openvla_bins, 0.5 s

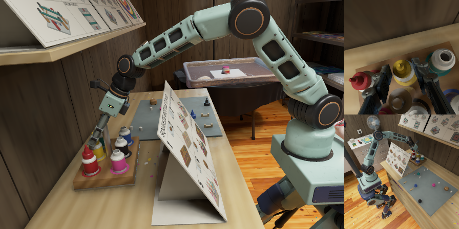R -264 78 795, -50 80 33, -2 -40 92, 42. Base. Camera 1342, -7 -91 -40

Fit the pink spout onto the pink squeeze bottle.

138 115 123 128 128 126 77 128 128 128
